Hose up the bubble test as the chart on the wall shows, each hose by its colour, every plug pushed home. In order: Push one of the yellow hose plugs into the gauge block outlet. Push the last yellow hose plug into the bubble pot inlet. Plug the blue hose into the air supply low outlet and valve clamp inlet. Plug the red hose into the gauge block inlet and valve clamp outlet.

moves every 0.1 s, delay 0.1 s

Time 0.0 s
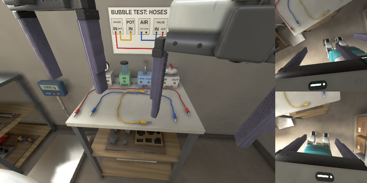C535 R525540281500600500591500458128e588486242 L467530302500600500591500458128e399481274 E525535

hold
B500500503
B500500510
B500500520
L499500500 B500500531
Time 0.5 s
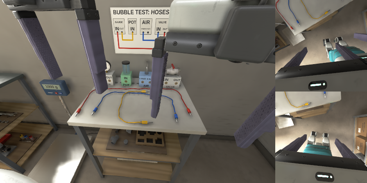C535 R525540281500600500591500458128e588486241 L467530302500600500591500458128e400481275 E525535

B500500540
R499500500 B500500549
B500500556
L499500500 B500500563
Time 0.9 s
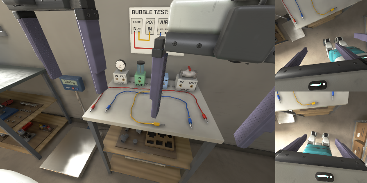C535 R525540281500600500591500458128e588486240 L467530302500600500591500458128e401481276 E525535

B500500569
B500500573
B500500576
B500500578
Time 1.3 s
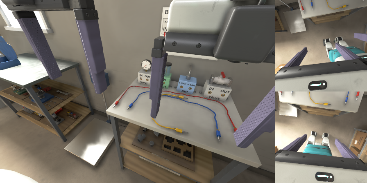C535 R525540281500600500591500458128e587485242 L467530302500600500591500458128e399481274 E525535

B500500579
B500500578
B500500575
R500500500 B500500571
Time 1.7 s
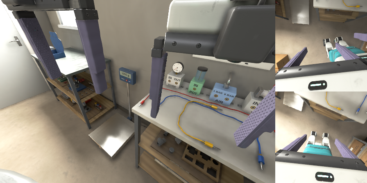C535 R525540281500600500591500458128e587485242 L467530302500600500591500458128e399481274 E525535

B500500566
B500500561
B500500554
B500500546
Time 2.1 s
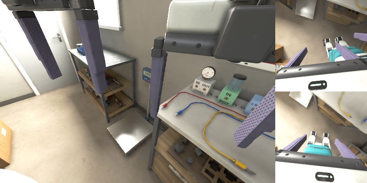C535 R525540281500600500591500458128e588485240 L467530302500600500591500458128e400481276 E525535

B500500536
L501500500 B500500527
B500500517
R501500500 L501500500 B501500507
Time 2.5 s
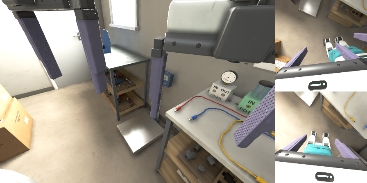C535 R525540281500600500591500458128e587485242 L467530302500600500591500458128e399481274 E525535

B508500501
B523500500
B538500500
B548500500
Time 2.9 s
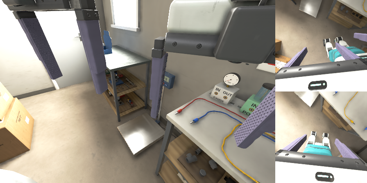C535 R525540281500600500591500458128e588486242 L467530302500600501591500458128e400481275 E525535

B550500500
B544500501
B531500501
B515500500
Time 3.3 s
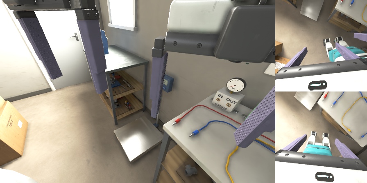C536 R525540281500600500591500458128e587485239 L467530302500600500591500458128e398481272 E525535

B505500494
B507500481
L501500500 B515500466
R503501503 B523499452
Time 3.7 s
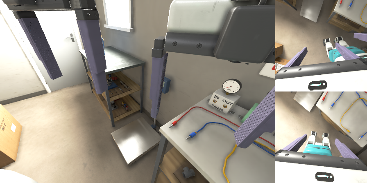C535 R525540281500600500591500458128e587486243 L467530302500600501591500458128e399481273 E525535

B529498442
B533498435
R501500499 B534498431
L501500501 B534498431
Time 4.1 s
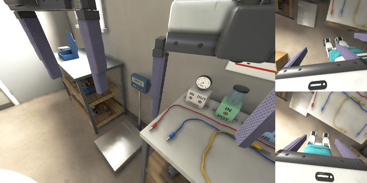C535 R525540281500600500591500458128e586486243 L467530302500600500591500458128e397481270 E525535

L501500500 B532498435
B528498442
B522499453
B516500466
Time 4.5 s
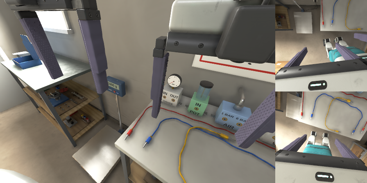C536 R525540281500600500591500458128e587486242 L467530302500600500591500458128e398481271 E525535

B509500481
R498500499 L498500499
R498500499
hold
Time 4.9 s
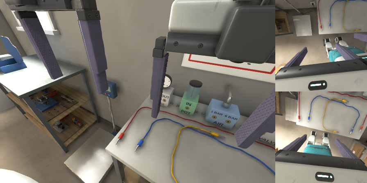C535 R525540281500600500591500458128e588486242 L467530302500600500591500458128e400481274 E525535

hold
R501500501
hold
hold
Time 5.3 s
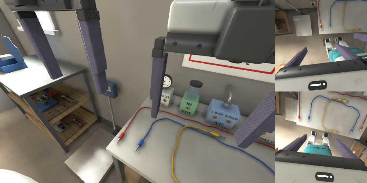C535 R525540281500600500591500458128e588486242 L467530302500600500591500458128e399481274 E525535

R507504505500505499460
R515509510499511498460
R525516516499517497460
R532523522499521496500
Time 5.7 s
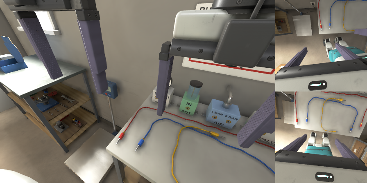C535 R531544285503600499583497445109e589487242 L467530302500600500591500458128e400481274 E525535

R538531526499524496460e508510504
R542538529499527495460e508511505
R545542531500529494460
R546545531501529493460
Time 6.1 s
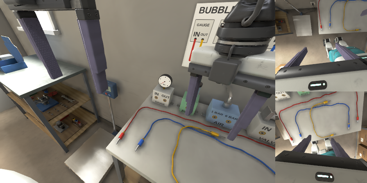C535 R549560298509599494554490416073e593493245 L467530302500600500591500458128e399481274 E525535

R547547531501529492467
R545548531502529492500
R543546530503528492500e497520518
R541543528503527492500e494520518
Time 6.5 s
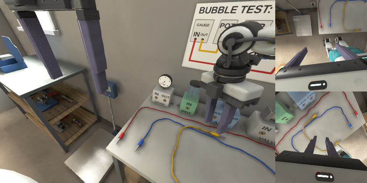C535 R567579309516598490517488402040e594500251 L467530302500600500591500458128e399481274 E525535

R537538526504526493500
R533533523504524493500
R528526520504522493500
R522520517504519493500
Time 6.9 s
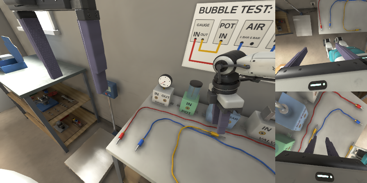C535 R583595320522597487477492403040e591510259 L467530302500600500591500458128e399481274 E525535

R517512514503516494500e495519510
R513506510503513495500
R508503506502509497500
R504501503502506498500
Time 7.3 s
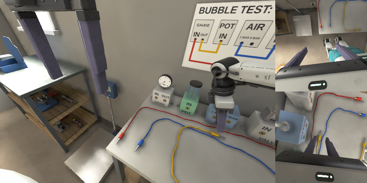C535 R591600325527595485454499411040e588518264 L467530302500600500591500458128e399481274 E525535

R502500501
hold
hold
hold
E491504
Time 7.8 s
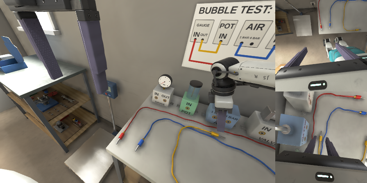C535 R591600326527595485452500413040e588518264 L467530302500600500591500458128e399481274 E525535

E468514
E438527
E417536
E415536
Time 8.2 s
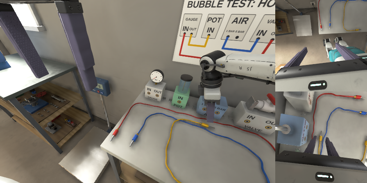C538 R580599336529595488462500408040e583517274 L459529298500600500595500469128e395480263 E518538

E436527
hold
hold
hold
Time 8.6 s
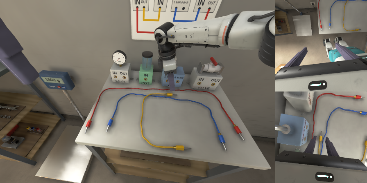C546 R544596356531595498492500400040e566514298 L440526284500600500600500499128e389477231 E501545

hold
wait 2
R500501500500500500482
R499506500
R498513501500499500500
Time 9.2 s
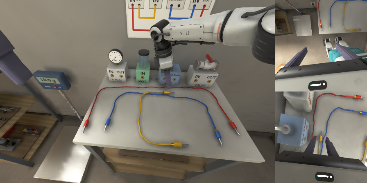C546 R541596357531595498493500400040e565514300 L439526283500600500600500501128e389477229 E500546

R498519501
R499521501500499499500
R499521501
R499518501
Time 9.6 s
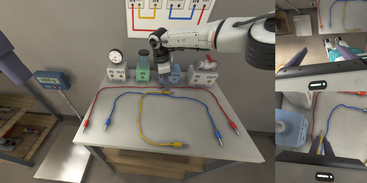C546 R541603357531595498494500400022e563518301 L439526283500600500600500501128e389477229 E500546

R500513500
R500507500500500500496
R500503501
R501501503
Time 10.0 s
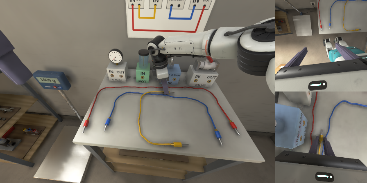C546 R540609357532595498495500400022e562522302 L439526283500600500600500501128e389477229 E500546

R501500504
R500500505
R500500504
R500501502
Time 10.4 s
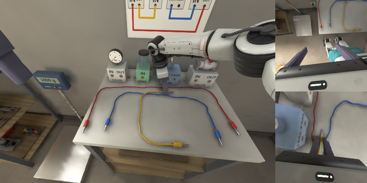C546 R541610359532595498495500400018e561524302 L439526283500600500600500501128e389477229 E500546

R500503501
R500506500
R500506500
R500504500
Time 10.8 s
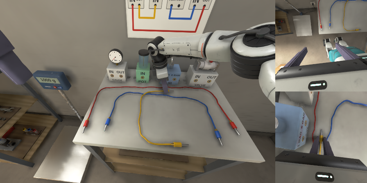C546 R541611360532595498495500400018e561525302 L439526283500600500600500501128e389477229 E500546

hold
hold
R500500500500500501491
R500500500500500501482
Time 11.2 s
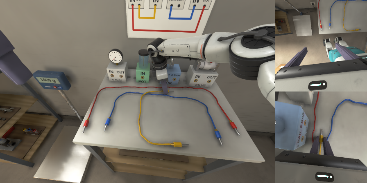C546 R541612360531595498495500400018e561525302 L439526283500600500600500501128e389477229 E500546

hold
hold
hold
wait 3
R498490498500499500500
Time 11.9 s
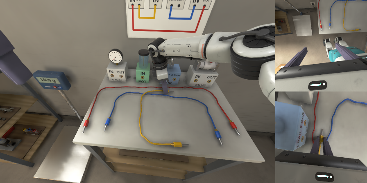C546 R541612360531595498495500400016e561525302 L439526283500600500600500501128e389477229 E500546

R492479494500496501500
R477472487500488506500
R460472481500479511500
R445475481502470514500
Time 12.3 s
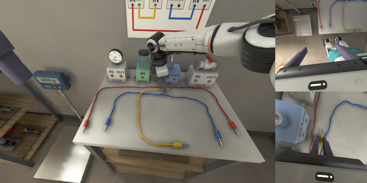C546 R536604357527596501504500400016e564518301 L439526283500600500600500501128e389477229 E500546

R436482485504463516500
R432493495507459516500
R431502505510458515500
R434509512514459514500
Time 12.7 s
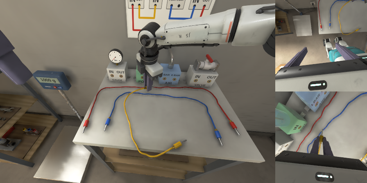C546 R509596351501599515553513416016e569513299 L439526283500600500600500501128e389477229 E500546

R439513517517461512500
R448513521518465510500
R456512523517471508500
R468509523514479505500
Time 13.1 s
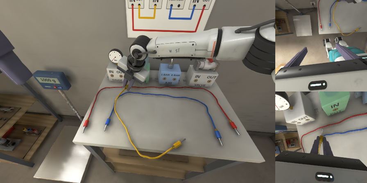C546 R483601357471591529585539465016e566522301 L439526283500600500600500501128e389477229 E500546

R479506521511487503500
R489503515506494502500
R496501509
hold
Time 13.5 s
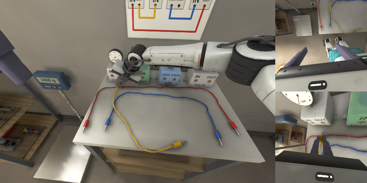C546 R472603365458584535588547492016e562530303 L439526283500600500600500501128e389477229 E500546

R501500502500500500500
hold
hold
R501500502
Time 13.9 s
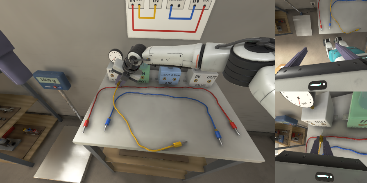C546 R472603366458584535588547492016e562530303 L439526283500600500600500501128e389477229 E500546

R502498505499500500500
R502498508499499500500
R502498510
R501499509
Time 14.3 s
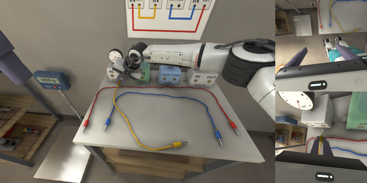C546 R473603368458584534588547492015e561531303 L439526283500600500600500501128e389477229 E500546

R501500508
R501500507
R500500506
R501500504
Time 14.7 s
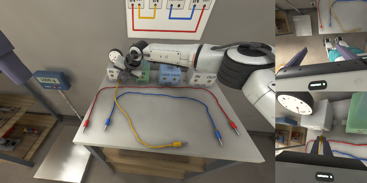C546 R473602372458584534588547492015e559533303 L439526283500600500600500501128e389477229 E500546

hold
hold
R501501507
R501501514
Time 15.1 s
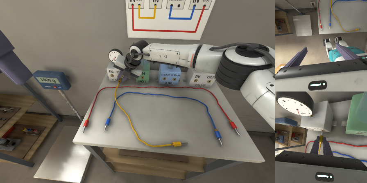C546 R473603373458584534588547493015e558534303 L439526283500600500600500501128e389477229 E500546

R501502517501501500500
R502503521
R502503521502501500500
R502503524503501500500
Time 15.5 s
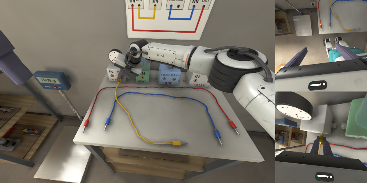C546 R473603377458585533588547492016e554536304 L439526283500600501600500501128e389477230 E500546

R502503524
hold
R501502510
R501501505502501501500
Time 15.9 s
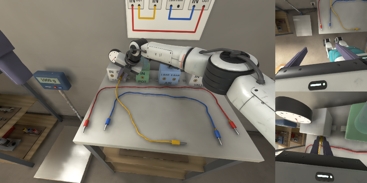C546 R473603380458585533588546492015e551537303 L439526283500600501600500501128e389477230 E500546

R501500501
R501500498500500500500
hold
R500500498
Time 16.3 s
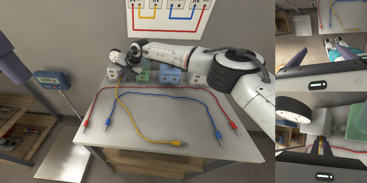C546 R474603378458584534588547492015e554536302 L439526283500600500600500501128e389477229 E500546

hold
hold
R501500498500500500511
hold
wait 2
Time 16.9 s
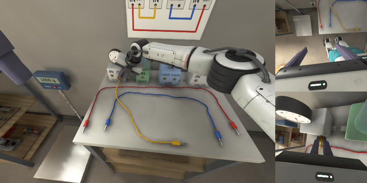C546 R474603379457584534588547493015e555536302 L439526283500600500600500501128e390477229 E500546

R500499499
hold
R500499498500500500514
R501497496
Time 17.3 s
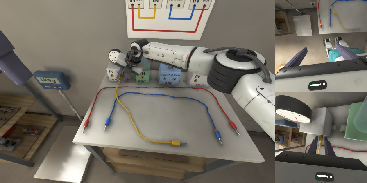C546 R474603378458584534588547493026e555536303 L439526283500600500600500501128e389477229 E500546

R504492491
R509487482
R517483470498502499500e534473497
R526481458495506498500e539465493
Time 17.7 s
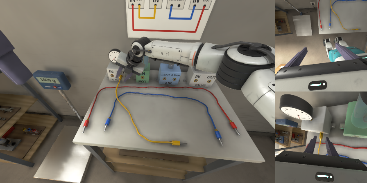C546 R476599374458584534588547492040e561532303 L439526283500600500600500501128e390477229 E500546

R533482448491511498500e540463489
R538484442488516497500e536465486
R541489440486521495500
R543494439484525493500
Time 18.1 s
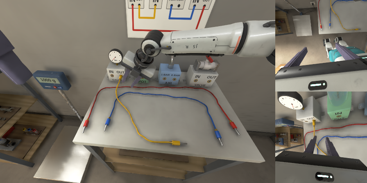C546 R489591353465589531586543473040e578516298 L439526283500600500600500501128e389477229 E500546

R543499439484527492500
R543504440486529491500e512476485
R543507441487531490500e507478487
R541509443488532489500e503482490
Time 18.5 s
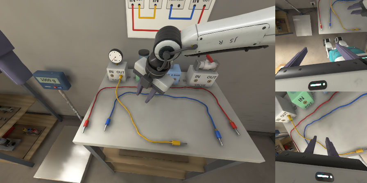C546 R510591323489597520567523429040e588502290 L439526283500600500600500501128e389477229 E500546

R538510448490531489500e499485492
R535511453493530488500
R531509458495528488500
R527507464496525488500
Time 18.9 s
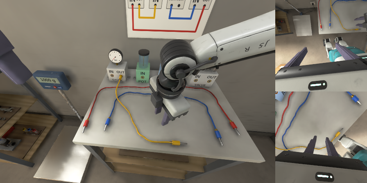C546 R525594303509599510535506406040e587498287 L439526283500600500600500501128e389477229 E500546

R522505471497522489500
R516503478498519490500
R511501485499515492500
R507500491500510495500
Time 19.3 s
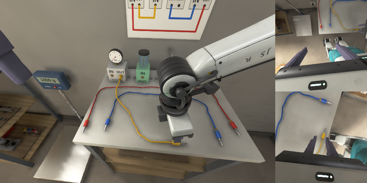C546 R535597290526596500501500400040e583495287 L439526283500600500600500501128e389477229 E500546

R504500495500505497500
R501500498500502499500
hold
hold
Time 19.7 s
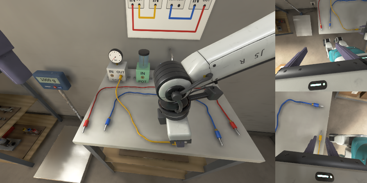C546 R537597288531595497491500400040e580494288 L439526283500600500600500501128e389477229 E500546

hold
R500507501
R500515501e494504505
R501520501
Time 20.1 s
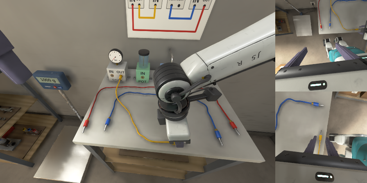C546 R537599288531595497491500400040e580495288 L439526283500600500600500501128e389477229 E500546

R500522501
R500522500
R500520500
R500514500
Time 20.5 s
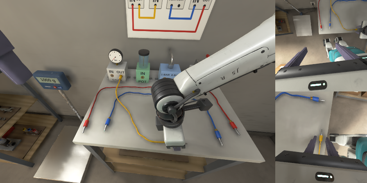C546 R537608288531595497491500400040e577499292 L439526283500600500600500501128e389477229 E500546

R500508500
hold
R500501500
R500500500500499500460
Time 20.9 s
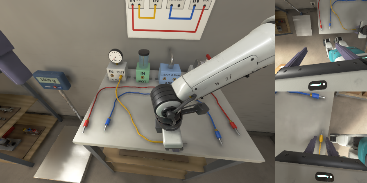C546 R537612288531595497491500400040e575501293 L439526283500600500600500501128e389477229 E500546

hold
R500500500500500500500
hold
hold
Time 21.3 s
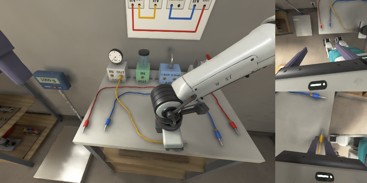C546 R537612288531595498492500400018e575501293 L439526283500600500600500501128e389477229 E500546

hold
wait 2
R499492500500499500500
R498483502500497501500
R493478511500490503500
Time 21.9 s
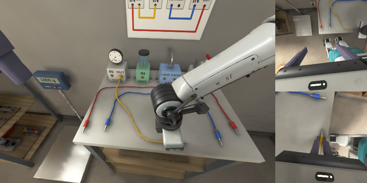C546 R537610288531595498492500400015e576501293 L439526283500600500600500501128e389477229 E500546

R487476523499482506500
R481478537499474508500e514497494
R477482548500468509500e512502497
R475488557503464509500
